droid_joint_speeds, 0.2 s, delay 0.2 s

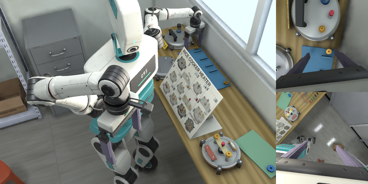R joints 2 142 22 78 -38 114 -169, 326 -390 550, 0 0 -100, 0 -100 0, 128. L joints 107 128 -112 75 -98 80 -73, 58 737 47, 0 0 -100, 39 92 0, 109. Torso joints 397. Base. Camera 674 -769 1299, -41 56 -72, 84 54 -6

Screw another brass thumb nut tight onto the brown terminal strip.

[0.01, -0.01, 0.00, 0.00, -0.01, 0.00, 0.00, 0.00, 0.06, -0.01, -0.19, -0.05, 0.01, -0.15, -0.01, 0.15, 0.000, 0.000, 0.000, 0.00]
